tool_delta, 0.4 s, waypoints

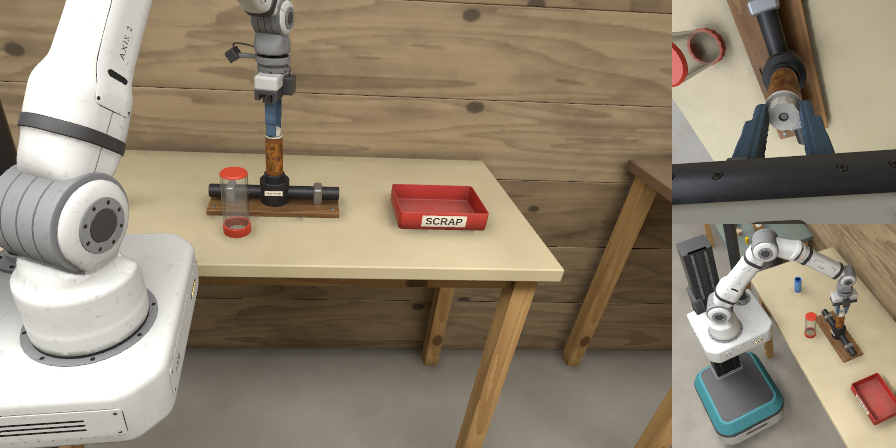R -117 360 990, -1 100 0, 16 0 99, 29. Base. Camera 552, 3 52 86, 100 -5 0

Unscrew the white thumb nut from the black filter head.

R500500500499500392471 B500500500
